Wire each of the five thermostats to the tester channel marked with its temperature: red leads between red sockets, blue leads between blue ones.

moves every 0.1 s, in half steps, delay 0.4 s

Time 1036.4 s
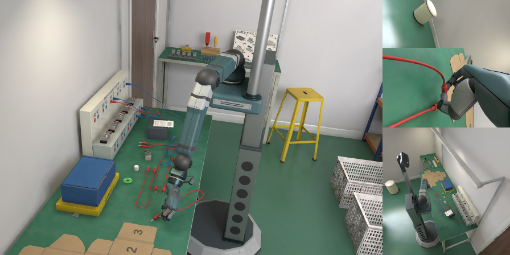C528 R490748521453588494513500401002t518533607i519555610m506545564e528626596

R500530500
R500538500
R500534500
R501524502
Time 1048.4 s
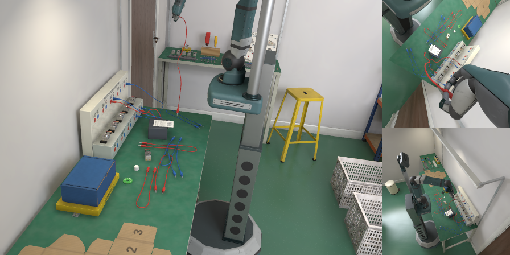C528 R490593744496567574461567437000t516536606i519557608m506545563e570541669

Rt505524484
hold
hold
hold
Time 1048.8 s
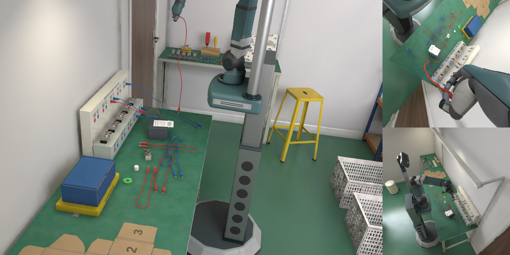C528 R490593744496567574461567437000t516536606i519557608m506545563e570541669

hold
hold
hold
hold
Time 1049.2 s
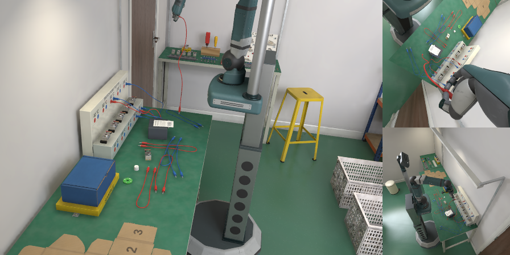C528 R490593744496567574461567437000t516536606i519557608m506545563e570541669

hold
hold
hold
hold
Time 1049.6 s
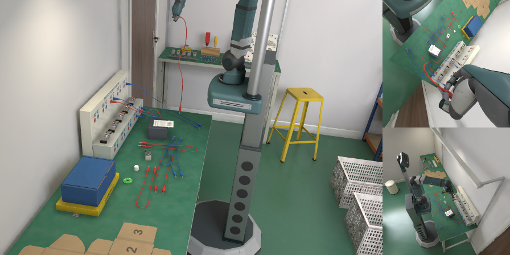C528 R490593744496567574461567437000t516536606i519557608m506545563e570541669

hold
hold
hold
hold
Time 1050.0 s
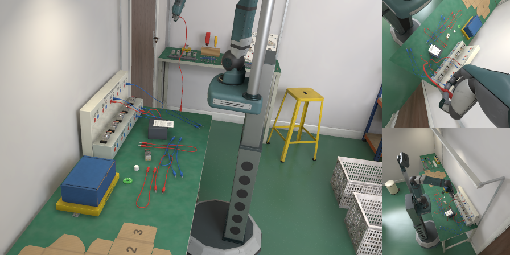C528 R490593744496567574461567437000t516536606i519557608m506545563e570541669

hold
hold
hold
hold
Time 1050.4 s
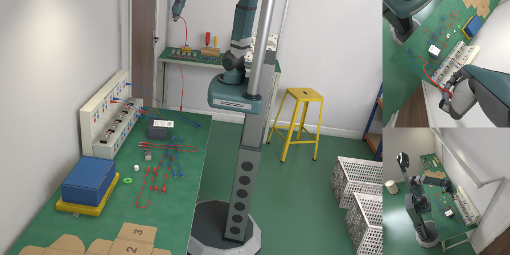C528 R490593744496567574461567437000t516536606i519557608m506545563e570541669

hold
hold
hold
hold
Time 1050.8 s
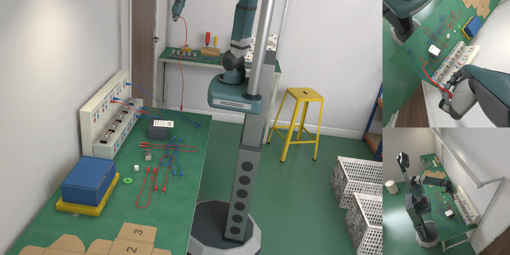C528 R490593744496567574461567437000t516536606i519557608m506545563e570541669

Rt506524485i507475476
hold
hold
hold
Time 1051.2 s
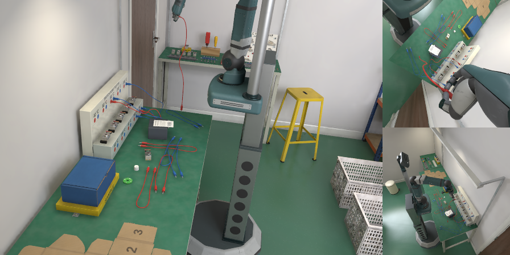C528 R490593744496567574461567437000t516536606i519557608m506545563e570541669

hold
hold
hold
hold
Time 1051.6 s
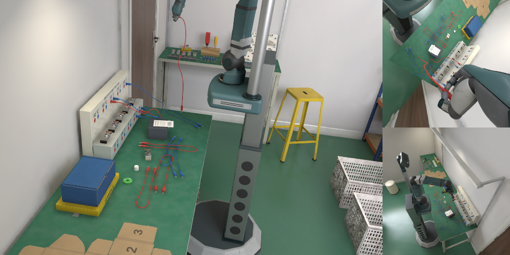C528 R490593744496567574461567437000t519536606i519556608m506545563e570541669

hold
hold
hold
R498518497
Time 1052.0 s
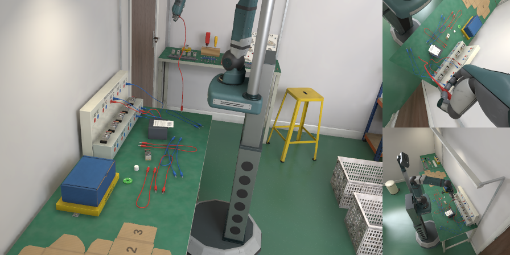C528 R490593744496567574461567437000t520536607i519556608m506545563e570541669

R497540492
R494558490499498498500
R494568494
R491582515499504498500t501522487i506478480m500501499
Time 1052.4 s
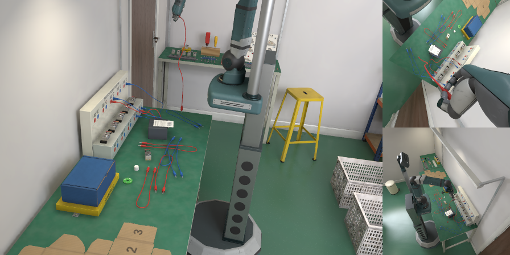C528 R490593744496567574461567437000t520536607i519556608m506545563e570541669

R489590542496510498500t500518490i505481483m500501498
R488594571495516496500t500517491i505481484m500501499
R489600589495520496500t500520489i505479482
R490606586495518496500t501523486i506477479
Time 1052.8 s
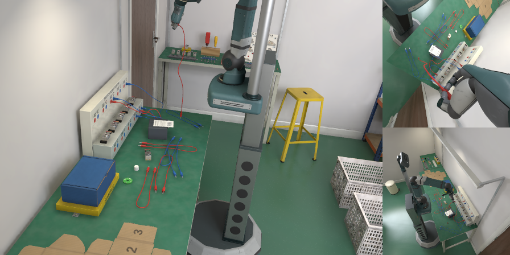C528 R489605743496567574462567436000t520536607i519556608m506545563e569541669

R490614575495514496500t502526483i506476477m500499501
R488622557495512496500
R486630542495510496500
R481634526495506496500i506476477
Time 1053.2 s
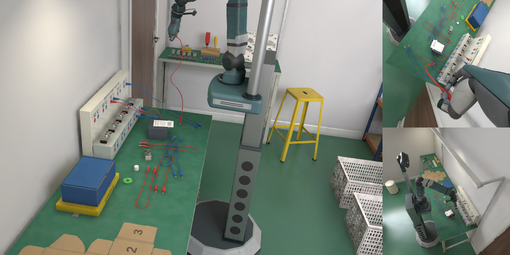C528 R487625758506570571456566439001t519535607i519556607m506546562e557541680

R477634512495502496500
R467630492495498496500
R457624472494494494500
R447614448494488494500
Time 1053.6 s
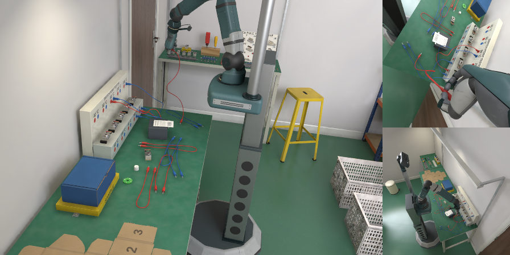C528 R485651768514573567454565440000t518535607i519556607m507545562e542547696

R441602431495482496500
R437592417495480496500
R434584409495480496500
R433582407497478495500
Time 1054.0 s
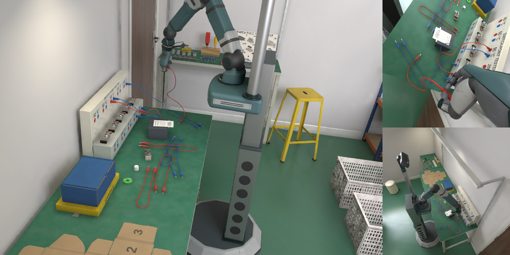C528 R478677766516575564457563436000t518535607i519556607m507545562e528557708

R433582407496478493500
R434582409497478495500
R436586412497478495500
R445596423498482497500
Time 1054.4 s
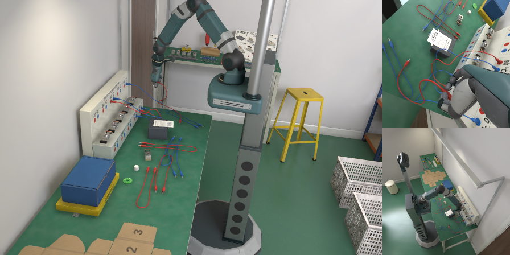C528 R465696749510577563469562428000t518535607i519556607m507545562e513567709

R455608439498486497500
R472608463499492498500
R487600482
R497584495500498500500t504528479i506476481
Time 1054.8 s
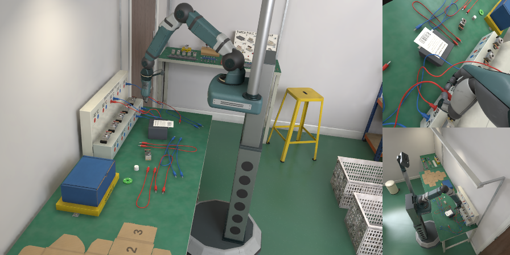C528 R452714732504578562483562423000t518535607i519556607m507545562e499579703

R501570497
R502556499t503526480i505477482
R500544500t502523483i505479485m500501499
R500526500t501520487i504482488m500501498
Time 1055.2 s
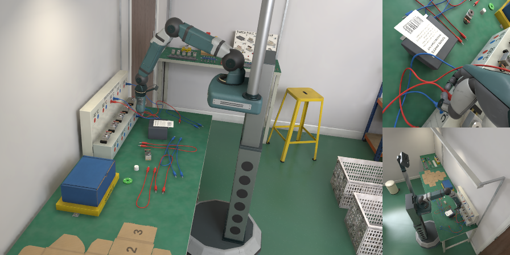C528 R447735725502579561488561422000t518535607i519556607m507545562e488597701

Rt501516490i503485491
Rt501514492i503486492
Rm500500501
hold
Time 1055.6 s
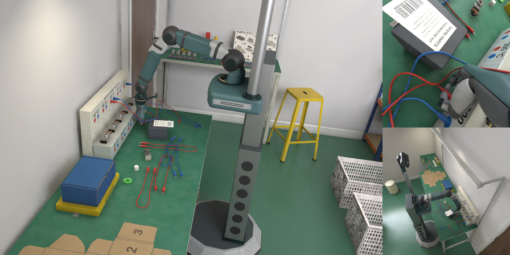C528 R447746725502579561488561422000t519536607i519556608m506545562e485608702

hold
hold
hold
hold
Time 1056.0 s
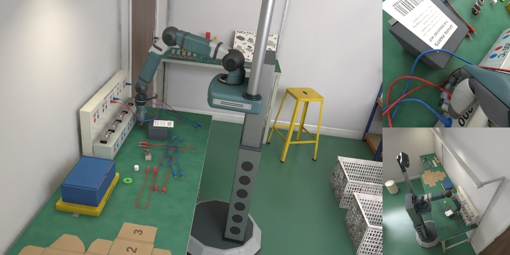C528 R447747725502579562488561422000t518536607i518556609m506546561e485609702

R489504502498508497500
R482506504497516492500
R475506506497512492500
R479502504
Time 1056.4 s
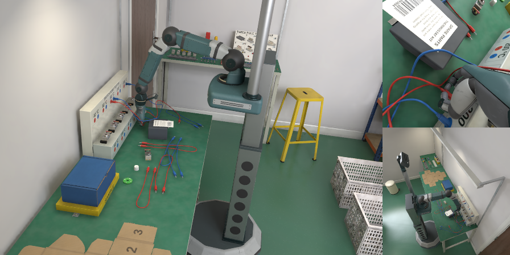C528 R447746725502579562488561422000t518536607i518556609m506546562e485609702

hold
R496500500
hold
hold
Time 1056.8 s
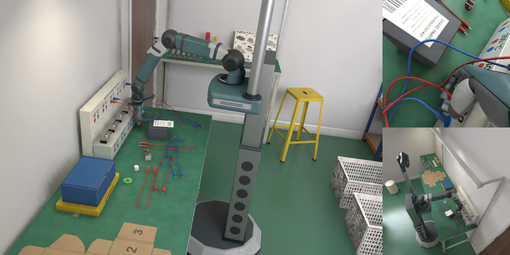C528 R444747726509580560485560422000t518536607i518556609m506546562e484613702

Rt502517490i504483489m500499501
Rt502520487i504481486
Rt502521486i505480485
Rt502517490i504483489m500500499
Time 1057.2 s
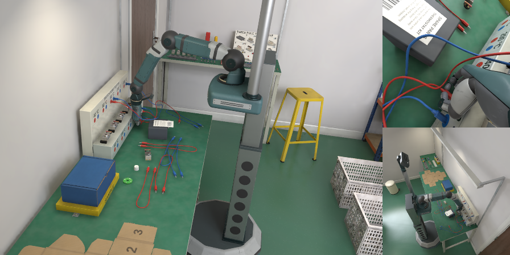C528 R443748726509580560485560422000t518536607i518556609m506546562e484614702

Rt501514492i503486491
Rt502517490i504483489
R500498500501498502500t501514492i503486491
R500496500504490510500t500510495i502490494
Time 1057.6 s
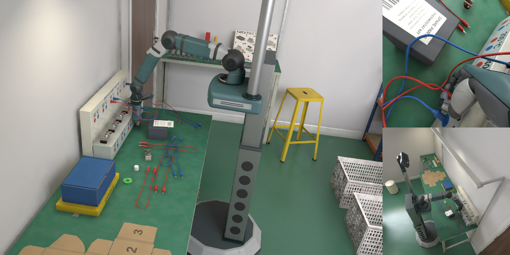C528 R443748726509580560485560422000t518536607i518556609m507545562e484614702

R499496498506482513500t500509495m500500501
R499496498507478515500
R497494499508476516500
R497494499509478515500t501511494
R497496499508480514500
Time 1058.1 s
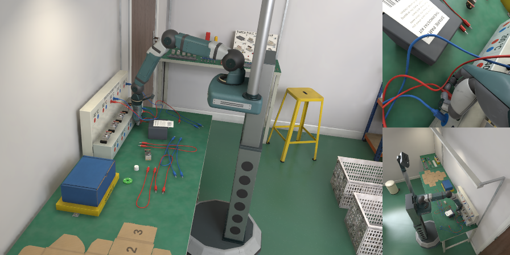C528 R443747726503579561486561422000t518536607i518556609m507545562e484613702

Ri502489493
R500498500
hold
hold
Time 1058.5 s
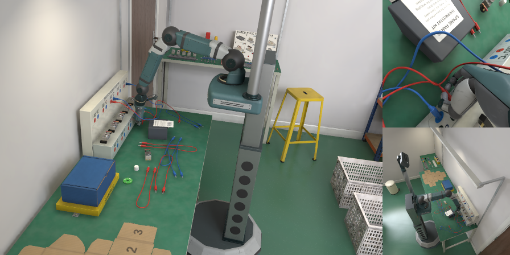C528 R442746726485575565492564424001t518535607i518556609m507545562e485609701

hold
hold
hold
R497500499t500508496i502492495
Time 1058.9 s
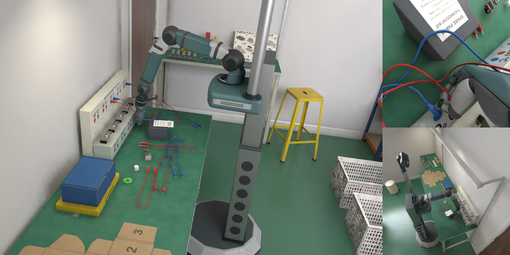C528 R441746726482574565493565424001t518535607i518556609m507545562e485608701

R496500500t500509495i502491494
Rt501511494i502489493
Rt501513493i502488492
R497498499t501515492i503486491
R497498499t501516491i503484490
Rt501518489i503483488
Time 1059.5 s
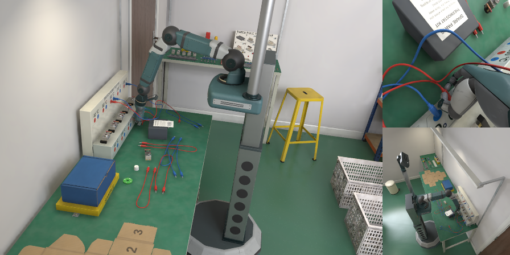C528 R441746726482574565493565424001t518535607i519556609m507545562e485608701

hold
Rt501514492i502488491m500499503
Rt500503497i500499496m500498507
Rt499496499i499506498m500500508
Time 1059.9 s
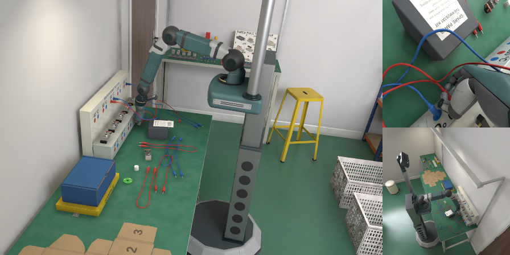C528 R441746726482574565493565424001t518535607i519556609m507545562e485608701

Rt499495500i499507499m500500509
Rt499494500i499507500
Rt500497500i500503500m500499503
Rm500500501
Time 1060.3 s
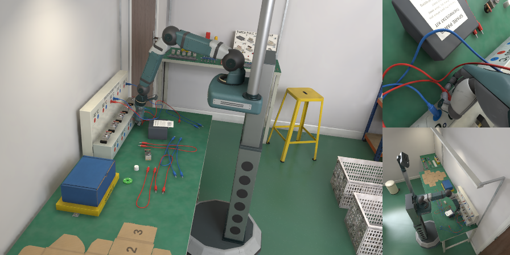C528 R441746726482574565493565424000t518535607i518558608m507543567e485608701

R503502501i500499500
R513504502500504500500
R522508501498510501500
R517506501
hold
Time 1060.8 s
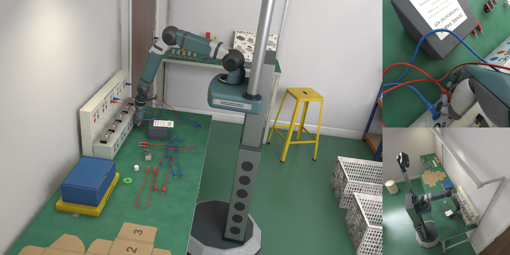C528 R441746726482574565493565424009t518530606i518564607m507543574e485608701

hold
hold
Rt500505500i501495500
R500498500
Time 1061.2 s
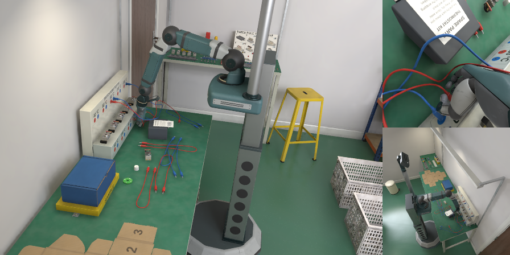C528 R444747726484574565489565424009t518530606i518564607m507544574e485608702

hold
Ri500495500
Rt500501500i500495500
Rt500497500
Rt500496500i501495500
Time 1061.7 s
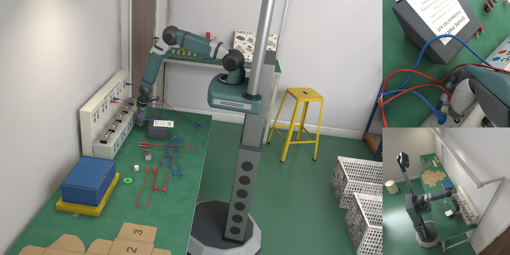C528 R444747726484574565489565424004t518533606i518560608m507544574e485608702

Ri501495500
R494500501
R483498503i500499500
R475498506t500506498i500496497m500500499
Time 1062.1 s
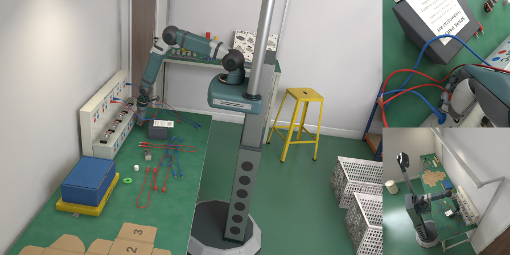C528 R444747726484574565489565424000t518535606i519555608m507544574e485608702

R471496506t501513495i502491493m500500497
R472494508t501518491i503485489
Rt501517491m500500497
Rt501516492i504484490m500500497
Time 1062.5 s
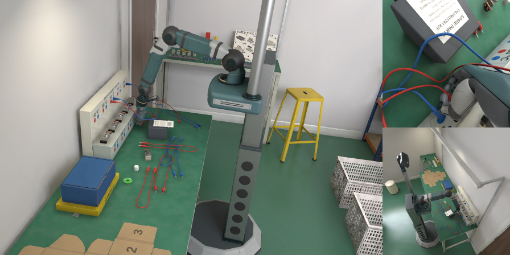C528 R443747726485574565489564424001t518531606i520551608m507544574e485609702

Ri503485490m500500497
R487496501500500500500m500500497
R491496501t500515492m500500497
R497498499
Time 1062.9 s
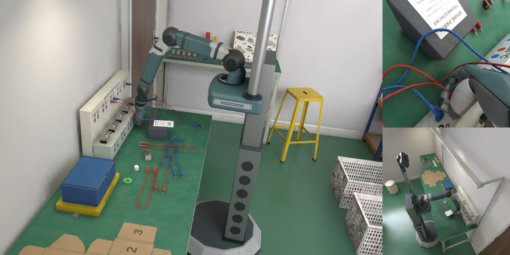C528 R441747727485574565490564424000t519537604i520550606m507544571e485610702

R503498498i503484488m500500497
R504498500
hold
Rt501515492i504484487m500501498
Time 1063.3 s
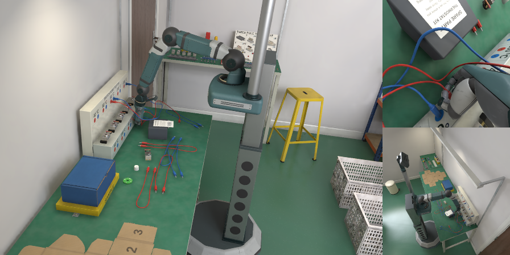C528 R441747726484574565490564424000t520537604i520550607m507544567e485610701

hold
hold
hold
hold
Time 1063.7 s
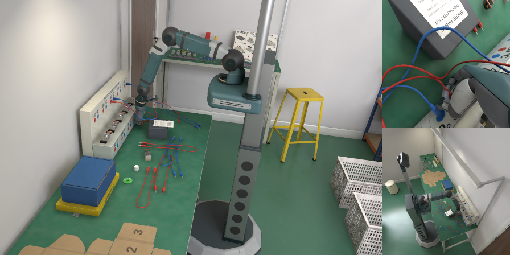C528 R441747727484574565490564424000t519539604i520549607m507544565e485609702

hold
Ri504485488
Rt500506497i501495494m500499503
Rt500495501i499510499m500499505
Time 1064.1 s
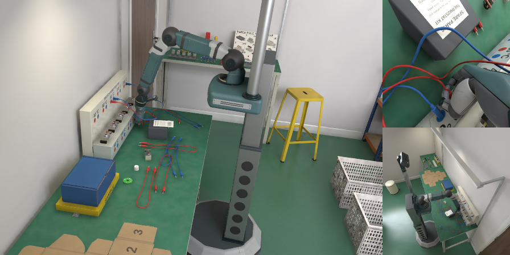C528 R442747727485574565490564424000t518539605i519549608m507545563e485609702

Rt499489502i498517500m500497509
Rt498487502i496517500m499499508
R501498497i497512501m499500506
Rt499497500i498504500
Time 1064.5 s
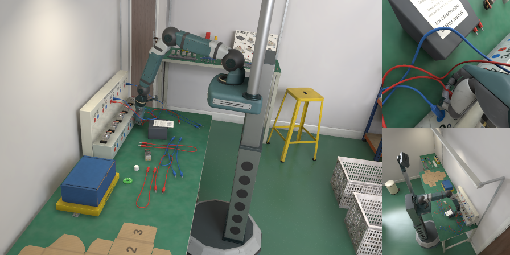C528 R441747727485574565490564424000t519539605i521550608m507544565e485609702

Ri499500500
Rt500501500
R504500500
R507500500i500499500
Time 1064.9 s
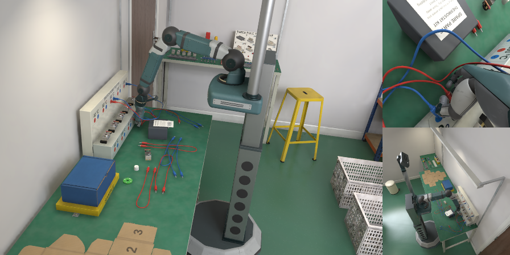C528 R442747726484574565490564424014t517526607i518568608m506543573e485609701

hold
hold
hold
R506484501
R509470504500502500500
